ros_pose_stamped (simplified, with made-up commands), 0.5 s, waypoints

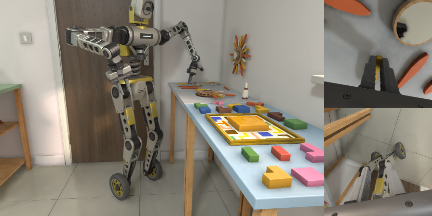R 382 -410 941, -8 39 -92, -30 -89 -35, 28. L 113 500 857, -16 -17 -97, 73 -69 0, 9. Base. Camera 1255 -1100 1145, -65 71 -26, 74 67 0
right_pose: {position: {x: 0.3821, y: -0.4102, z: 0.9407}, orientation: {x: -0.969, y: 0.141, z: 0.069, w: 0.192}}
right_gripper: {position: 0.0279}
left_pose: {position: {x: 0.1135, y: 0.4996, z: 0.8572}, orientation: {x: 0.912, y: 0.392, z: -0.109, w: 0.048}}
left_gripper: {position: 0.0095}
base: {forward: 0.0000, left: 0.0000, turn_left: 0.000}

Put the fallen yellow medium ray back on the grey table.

right_pose: {position: {x: 0.3821, y: -0.4103, z: 0.9407}, orientation: {x: -0.969, y: 0.141, z: 0.069, w: 0.192}}
left_pose: {position: {x: 0.1133, y: 0.4996, z: 0.8458}, orientation: {x: 0.914, y: 0.388, z: -0.110, w: 0.047}}
left_gripper: {position: 0.0245}
base: {forward: 0.0001, left: 0.0001, turn_left: 0.000}
